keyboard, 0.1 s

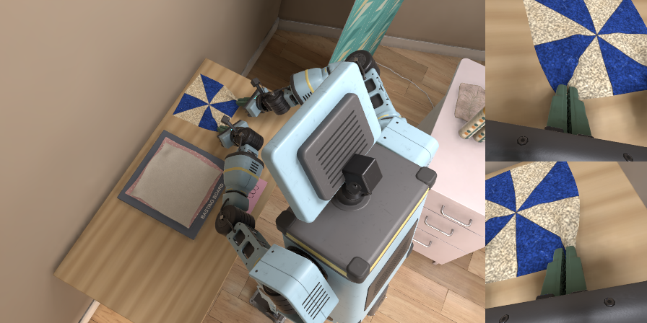R 122 1578 937, -60 70 38, 54 1 84, 3. L 50 1577 815, -45 71 55, 77 -1 64, 2. Base. Camera 1594, 8 91 40, 100 -8 0

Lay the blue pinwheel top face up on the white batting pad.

R> a1 r5 w1 z3 L> r6 z2
